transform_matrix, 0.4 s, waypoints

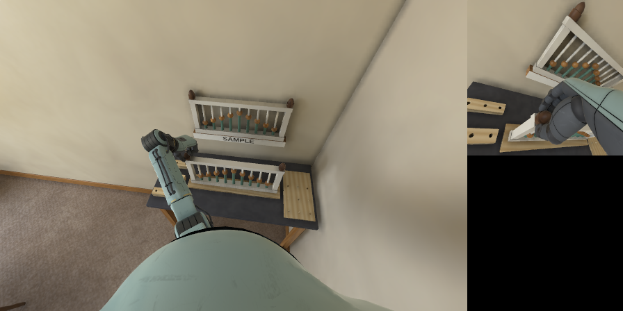R 702 121 1056, 0 0 -100, 73 -68 0, 27, tips 19 32 149, 31 78 150, 8 79 149, -13 48 80. Base. Head -9 53. Camera 104 -12 1803, 60 -10 -79, -16 -99 0
matrix: 0.679 0.734 -0.005 0.702 0.734 -0.679 -0.002 0.121 -0.005 -0.002 -1.000 1.056; gripper: 0.027; thumb: 0.019 0.032 0.149; index: 0.031 0.078 0.150; middle: 0.008 0.079 0.149; ring: -0.013 0.048 0.080
base: 0.000 0.000 0.000
head: -0.160 0.918

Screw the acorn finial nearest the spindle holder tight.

matrix: 0.700 0.714 -0.004 0.703 0.714 -0.700 -0.003 0.122 -0.005 -0.001 -1.000 1.056; gripper: 0.010; thumb: 0.021 0.046 0.145; index: 0.030 0.072 0.149; middle: 0.008 0.074 0.148; ring: -0.013 0.048 0.078
head: -0.159 0.918
